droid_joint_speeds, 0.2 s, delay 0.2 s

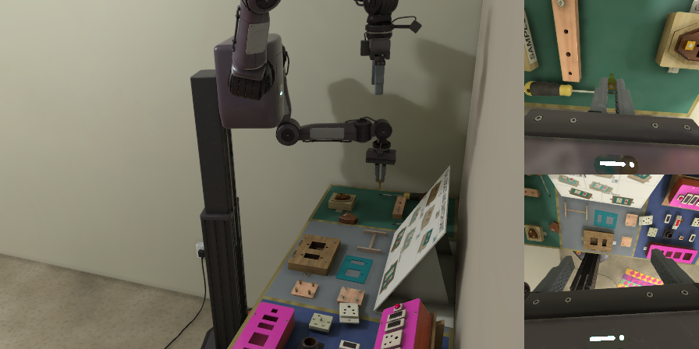R joints -12 146 34 104 -83 55 131, 424 -274 603, 0 0 -100, 0 -100 0, 110. L joints 7 1 2 87 1 -93 74, 490 245 111, 0 0 -100, -97 22 0, 10. Torso joints 932. Base. Camera 327 -1517 870, -16 91 -38, 99 15 -6

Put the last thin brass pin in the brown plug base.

[0.00, 0.00, 0.00, 0.00, 0.00, 0.00, 0.00, 0.00, -0.73, -0.02, -0.02, 0.71, 0.04, 0.02, -0.02, 0.94, 0.000, 0.000, 0.000, 0.00]
